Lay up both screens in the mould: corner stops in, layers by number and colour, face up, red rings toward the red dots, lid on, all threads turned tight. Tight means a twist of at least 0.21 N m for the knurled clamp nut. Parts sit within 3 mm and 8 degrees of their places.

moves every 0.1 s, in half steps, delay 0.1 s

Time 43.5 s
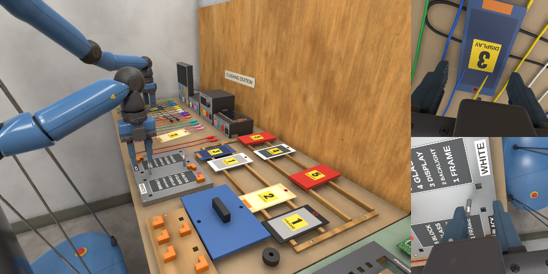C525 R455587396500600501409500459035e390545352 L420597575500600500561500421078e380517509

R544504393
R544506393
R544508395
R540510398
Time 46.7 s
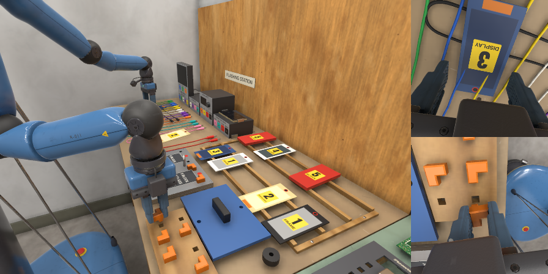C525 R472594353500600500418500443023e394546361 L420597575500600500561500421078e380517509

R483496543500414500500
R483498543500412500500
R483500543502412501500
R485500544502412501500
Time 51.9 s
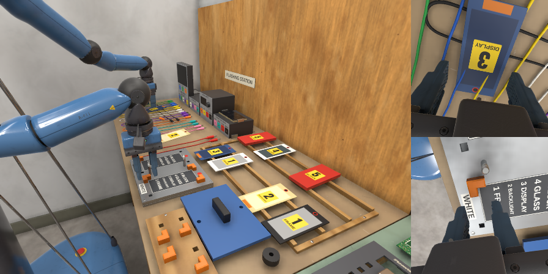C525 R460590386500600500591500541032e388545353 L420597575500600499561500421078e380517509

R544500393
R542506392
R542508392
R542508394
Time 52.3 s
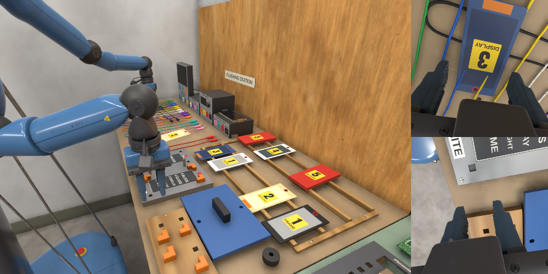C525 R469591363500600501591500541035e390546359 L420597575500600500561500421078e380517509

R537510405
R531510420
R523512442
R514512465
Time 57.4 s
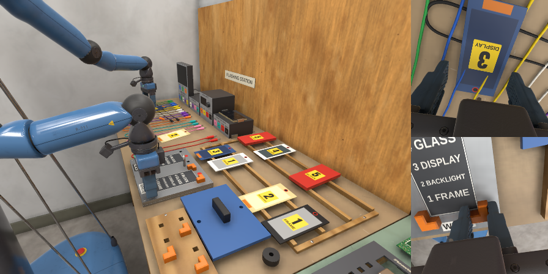C525 R463599379500600500541500409023e387545355 L420597575500600500561500421078e380517509

R500500500500500500510
R500500500500500500509
hold
hold
hold
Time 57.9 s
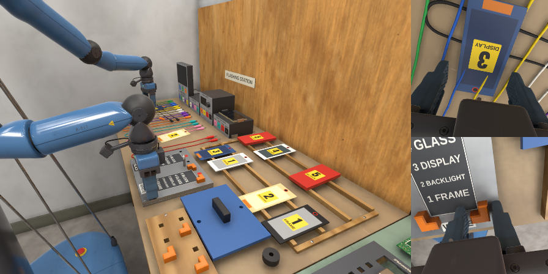C525 R463599379500600500541500409033e387545355 L420597575500600500561500421078e380517509

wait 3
R500486500
R501472496
R518462477
R537458454500500500503
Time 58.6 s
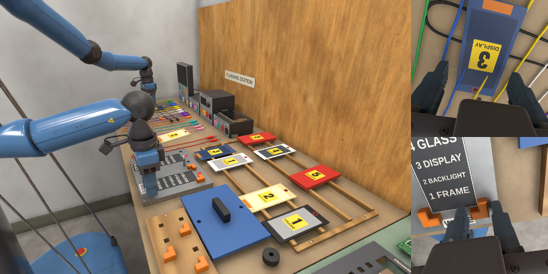C525 R463597379500600500541500409032e387545355 L420597575500600500561500421078e380517509

R554472433
R565492422
R566506419
R566510419
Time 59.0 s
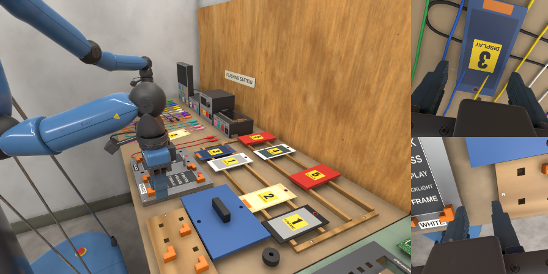C525 R472590367500600500541500409032e396546360 L420597575500600500561500421078e380517509

R558512428
R547512441
R533512459
R520512476
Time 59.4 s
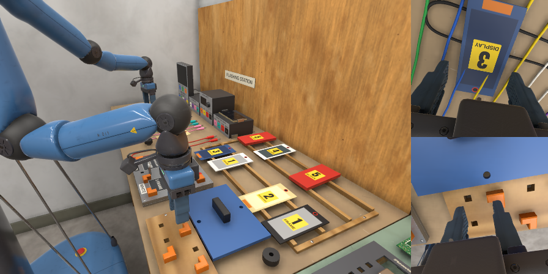C525 R485592351500600501541501409035e408546359 L420597575500600500561500421078e380517509

R509508488
hold
hold
hold
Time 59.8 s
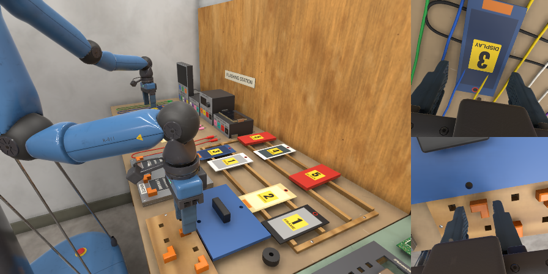C525 R489594346500600500541500409035e411546358 L420597575500600500561500421078e380517509

R498510499
R498518499
R498522499
R498520499
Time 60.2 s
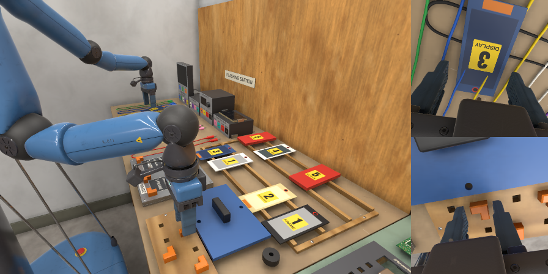C525 R489596346500600500541500409035e411546359 L420597575500600500561500421078e380517509

R498512499
R500504500
hold
R500498500500500500477
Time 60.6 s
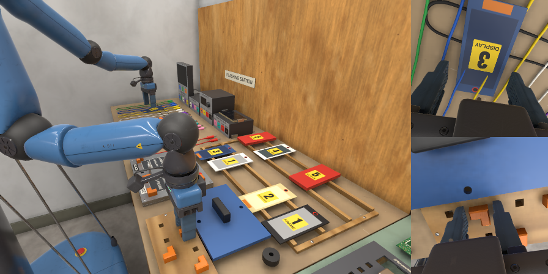C525 R489599346500600500541500409035e410546359 L420597575500600500561500421078e380517509

hold
hold
R500500500
hold
hold
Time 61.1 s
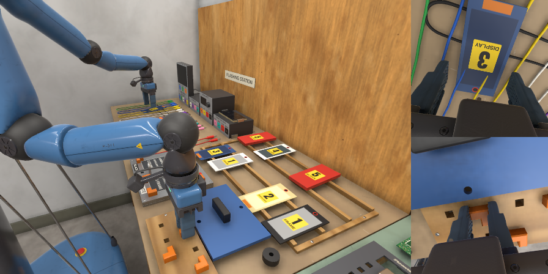C525 R489599346500600500541500409023e410546359 L420597575500600500561500421078e380517509

hold
hold
R500486500
R496470505500504500500
R481462531500522500500
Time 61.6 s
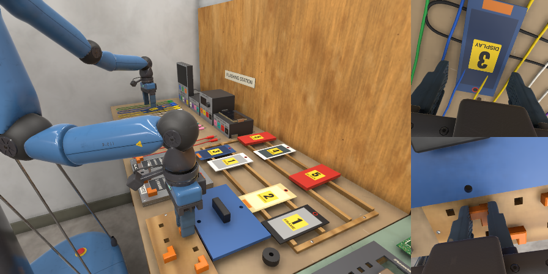C525 R489597346500600500540500408023e410546359 L420597575500600500561500421078e380517509

R461462560500544500500
R448470583500562500500
R439482596502572501500
R437486600502574501500
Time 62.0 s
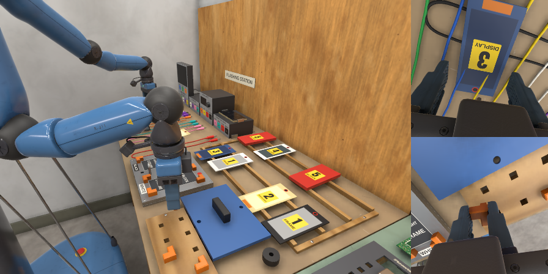C525 R480590361501600499504499400023e403546360 L420597575500600500561500421078e380517509

R437486600502574501500
R440488599502574501500
R440488599502574501500
R438486598502572501500
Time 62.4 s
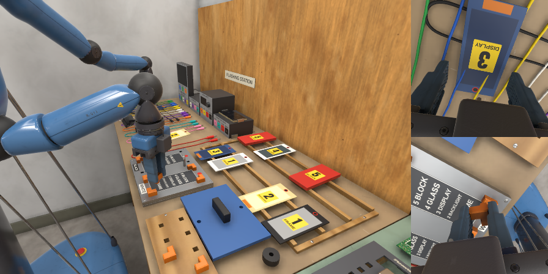C525 R467587382500600499450499413023e393546357 L420597575500600500561500421078e380517509

R439486596502572501500
R447494585502564501500
R458506569502552501500
R471524547502536501500
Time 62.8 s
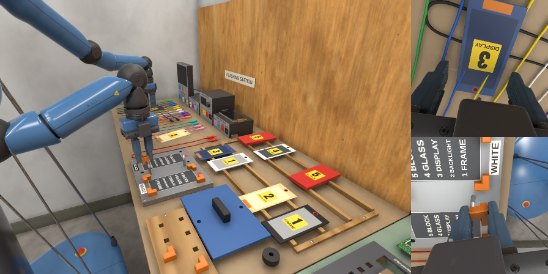C525 R455585400500600499417500444023e394546354 L420597575500600500561500421078e380517509

R487540523502518501500
R496546509502506501500
R499540502
R500526500
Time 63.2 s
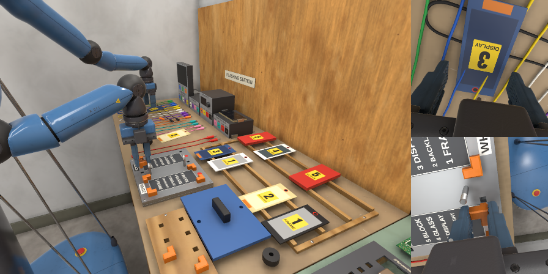C525 R451593407500600500409500459023e394546353 L420597575500600500561500421078e380517509

hold
hold
R498506499
R499512497
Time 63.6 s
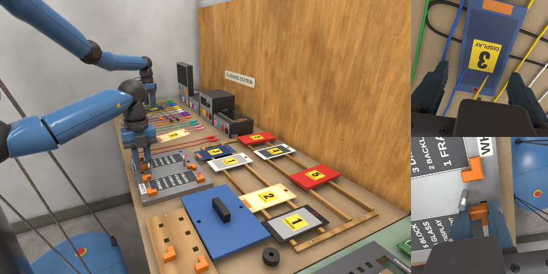C525 R451596407500600500409500459023e394546352 L420597575500600500561500421078e380517509

R499514497
R499514497
R499510497
hold
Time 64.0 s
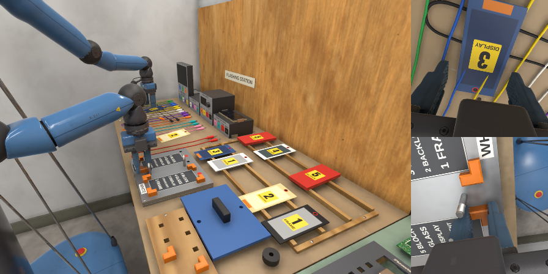C525 R451598407500600500409500459023e393546352 L420597575500600500561500421078e380517509

hold
R500500500500500500500
hold
hold
hold
R500500500500500500510
R500500500500500500509
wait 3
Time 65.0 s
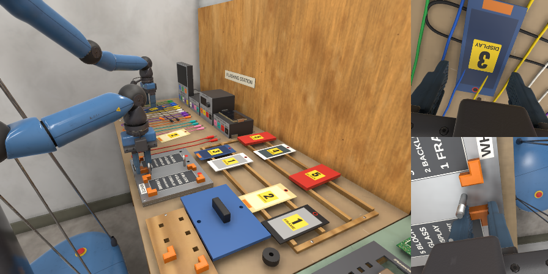C525 R451599407500600500409500459028e393546352 L420597575500600500561500421078e380517509

hold
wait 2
R499486497
R499470497
R500440494
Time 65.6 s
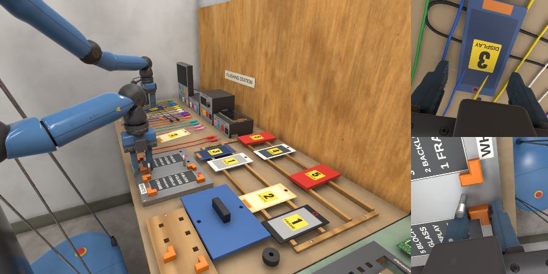C525 R451598406500600500409500459032e393546352 L420597575500600500561500421078e380517509

R507420483500500500503
R523442447
R538480408
R544504388
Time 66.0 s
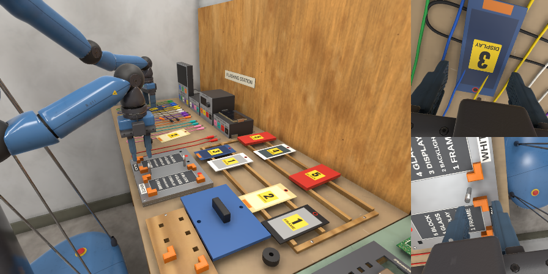C525 R454584401500600501409501459032e393546353 L420597575500600499561500421078e380517509

R545512386
R545514386
R547516387
R547516387
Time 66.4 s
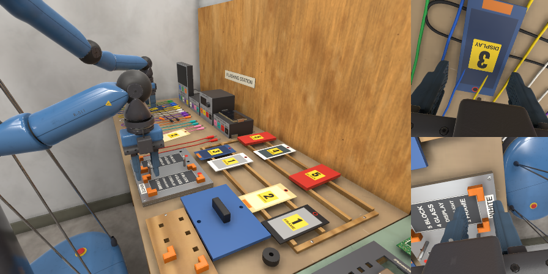C525 R463586377500600501409500459035e388545356 L420597575500600500561500421078e380517509

R547516387
R547514387
R547514387
R542516392
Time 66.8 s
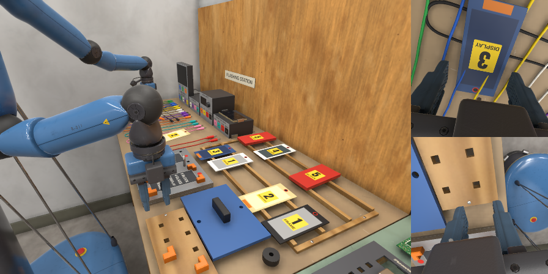C525 R474589352500600501409500459035e396546361 L420597575500600499561500421078e380517509

R539516401
R529516427
R517516457
R507512481
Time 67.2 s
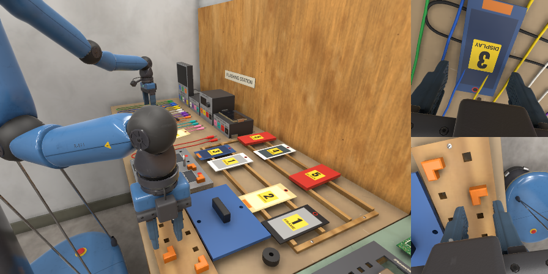C525 R482592332500600501409500459035e407546358 L420597575500600500561500421078e380517509

R502504494
hold
hold
R498510499
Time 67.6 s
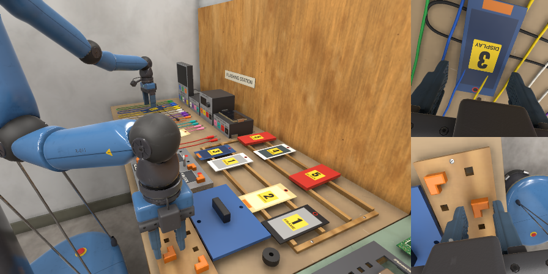C525 R483594330500600500409500459035e409546357 L420597575500600500561500421078e380517509

R497520501
R497522501
R498520499
R498512499
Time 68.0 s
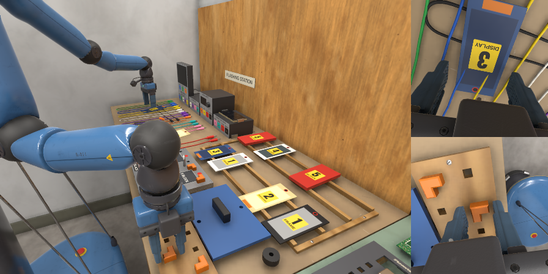C525 R482597330500600500409500459035e408546358 L420597575500600500561500421078e380517509

hold
R500500500
R500500500500500500477
hold
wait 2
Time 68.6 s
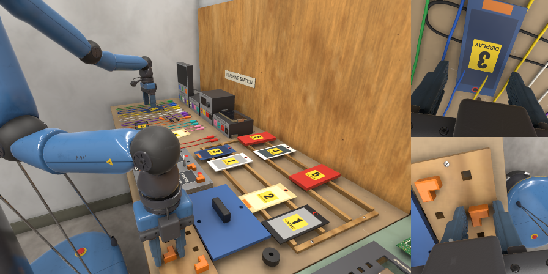C525 R482599330500600500409500459035e408546358 L420597575500600500561500421078e380517509

hold
hold
hold
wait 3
R500486500
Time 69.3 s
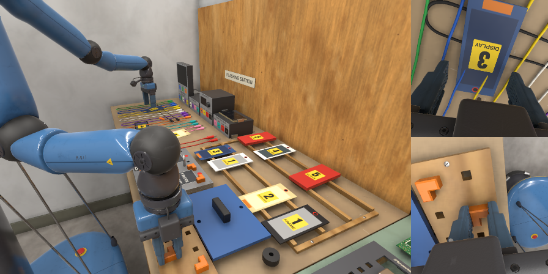C525 R482599330500600500409500459023e408546358 L420597575500600500561500421078e380517509

R500470506
R501466541
R501470580
R499476605
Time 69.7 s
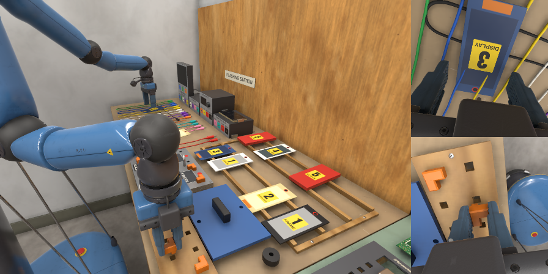C525 R482595331500600500409500459023e407546358 L420597575500600500561500421078e380517509

R500480614
R501484617
R501486618
R501484618
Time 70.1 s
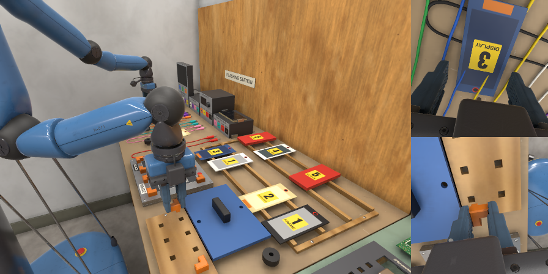C525 R483589358500600499409500459023e404546360 L420597575500600500561500421078e380517509

R503484619
R503484619
R503484619
R501484618
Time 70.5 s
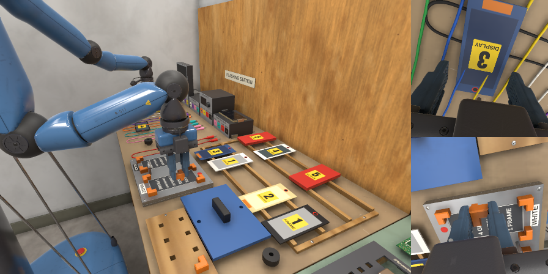C525 R483586384500600499409500459023e408546362 L420597575500600500561500421078e380517509

R501486617
R502488610
R501492601
R502508576
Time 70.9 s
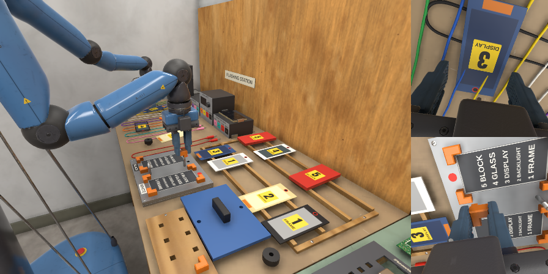C525 R483583409500600499409500459023e417545369 L420597575500600500561500421078e380517509

R502526548
R502540522
R500546506
R498544499
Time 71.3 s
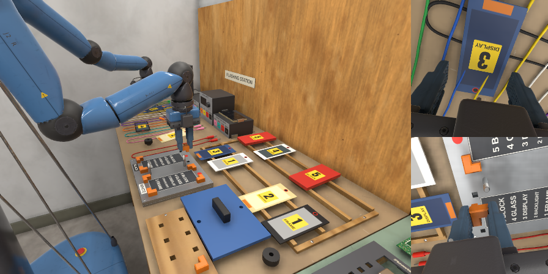C525 R484588421500600500409500459023e420543374 L420597575500600500561500421078e380517509

R499534497
R501518498
R500506500
hold
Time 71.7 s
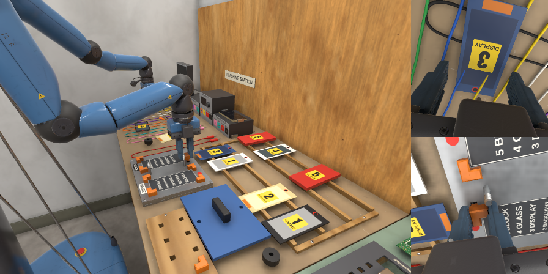C525 R483595421500600500409500459023e419544373 L420597575500600500561500421078e380517509

hold
R501504498
R501510498
R501514498
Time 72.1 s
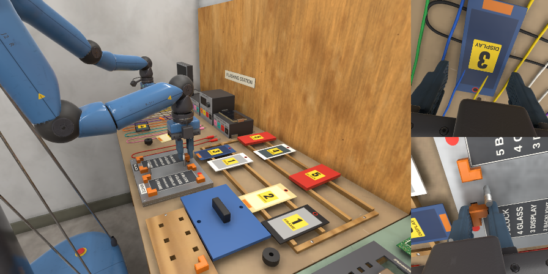C525 R483596421500600500409500459023e419544373 L420597575500600500561500421078e380517509

R500516500
hold
hold
R499502497
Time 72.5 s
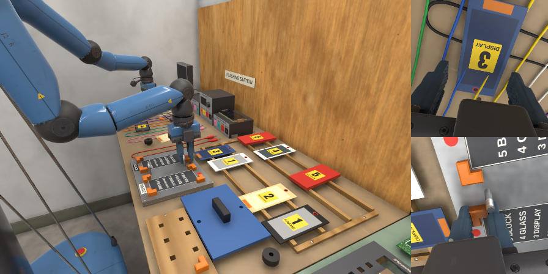C525 R484599421500600500409500459023e419544373 L420597575500600500561500421078e380517509

hold
R499502497500500500510
R499502497500500500509
hold
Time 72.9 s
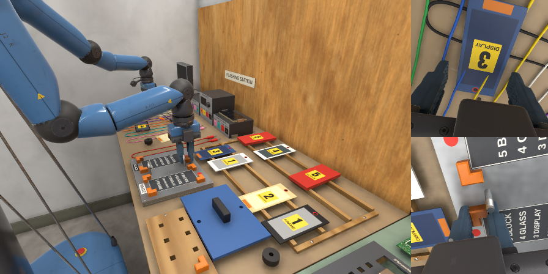C525 R484599421500600500409501459023e419544373 L420597575500600500561500421078e380517509

hold
hold
hold
hold
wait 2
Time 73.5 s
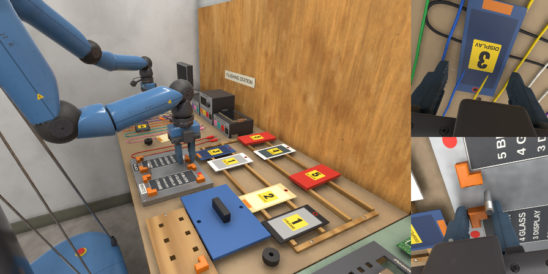C525 R483599421500600500409500459032e419544373 L420597575500600500561500421078e380517509

R500486500
R500466500
R501436496500502500500
R503418482499510502503
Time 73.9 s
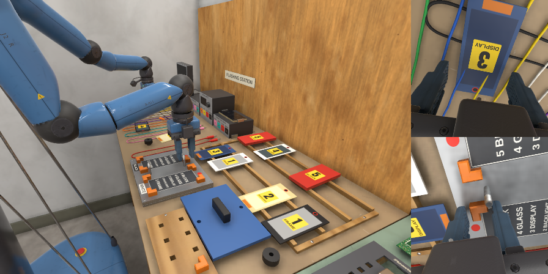C525 R484595421500600500409500459032e419544373 L420597575500600500561500421078e380517509

R508442441499528502500
R516480399498546499500
R519502381498554499500
R518510378500558500500
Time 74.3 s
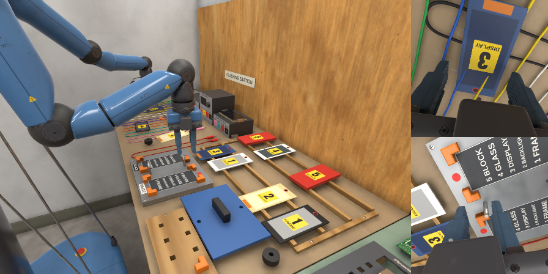C525 R486584405500600500401500484034e418544370 L420597575500600499561500421078e380517509

R518514378499558502500
R518514378499556502500
R517514380498556499500
R520512379498558499500
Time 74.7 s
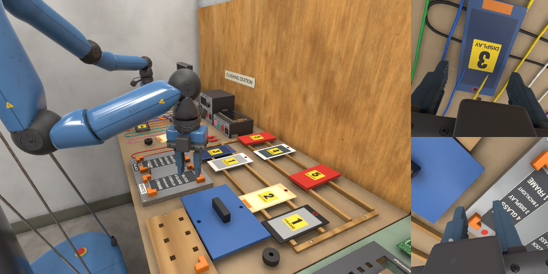C525 R490586379500600501404499526035e414546363 L420597575500600500561500421078e380517509

R520514379498558499500
R520514379498556499500
R520512377498556499500
R520512379498556499500
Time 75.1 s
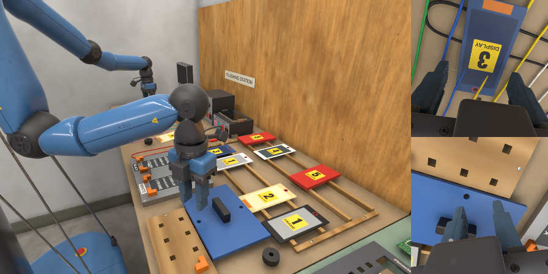C525 R495589352500600501424500565035e415545359 L420597575500600500561500421078e380517509

R517514386497554501500
R515514396497550501500
R512516425498536499500
R506516457500520500500
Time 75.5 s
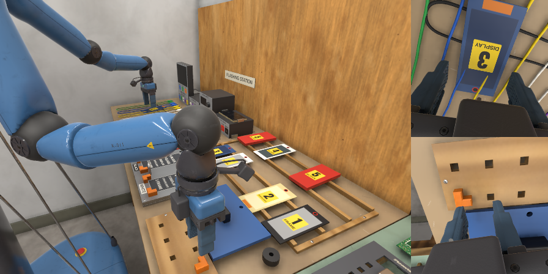C525 R498591331500600500451500587035e422544354 L420597575500600500561500421078e380517509

R503510482500508500500
R500504494498502499500
hold
R500500500
